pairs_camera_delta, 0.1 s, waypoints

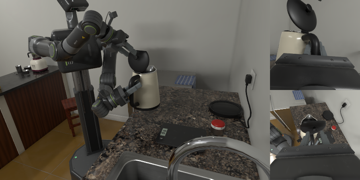R -22 -163 794, 64 38 67, 72 -1 -69, 38. L 14 -27 842, 83 -55 1, 25 37 -89, 23. Camera 580, -6 -91 -40

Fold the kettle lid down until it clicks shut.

R: position x=+18 y=+10 z=+22 rotation rx=-0.7 ry=+0.0 rz=-0.2 grip=-2 | L: position x=+0 y=-3 z=-2 rotation rx=+1.9 ry=+0.3 rz=-1.0 grip=-23
